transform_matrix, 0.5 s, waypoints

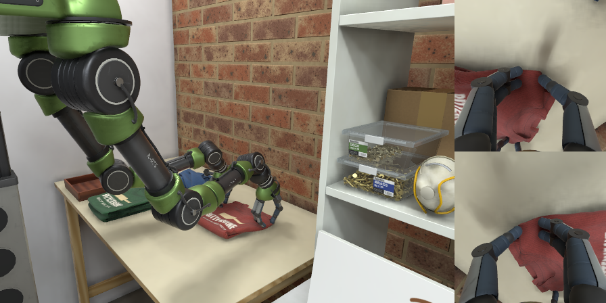R 669 -104 21, 0 0 -100, -97 24 0, 26, tips 0 -22 145, 12 21 147, -12 20 146. L 648 131 19, 0 0 -100, 97 24 0, 25, tips 0 22 146, 12 -21 146, -12 -21 146. Base. Camera -131 -867 587, 61 75 -27, 78 -63 0
right matrix: -0.239 -0.971 0.001 0.669 -0.971 0.239 -0.001 -0.104 0.000 -0.001 -1.000 0.021; gripper: 0.026; thumb: 0.000 -0.022 0.145; index: 0.012 0.021 0.147; middle: -0.012 0.020 0.146
left matrix: -0.242 0.970 -0.002 0.648 0.970 0.242 -0.003 0.131 -0.003 -0.002 -1.000 0.019; gripper: 0.025; thumb: 0.000 0.022 0.146; index: 0.012 -0.021 0.146; middle: -0.012 -0.021 0.146
base: 0.000 0.000 0.000

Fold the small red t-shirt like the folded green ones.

right matrix: -0.243 -0.970 0.001 0.665 -0.970 0.243 0.002 -0.104 -0.002 0.000 -1.000 0.018; gripper: 0.010; thumb: 0.000 -0.013 0.145; index: 0.012 0.013 0.147; middle: -0.012 0.013 0.147
left matrix: -0.243 0.970 -0.001 0.644 0.970 0.243 0.000 0.130 0.000 -0.001 -1.000 0.017; gripper: 0.009; thumb: 0.000 0.011 0.146; index: 0.012 -0.012 0.147; middle: -0.012 -0.014 0.147
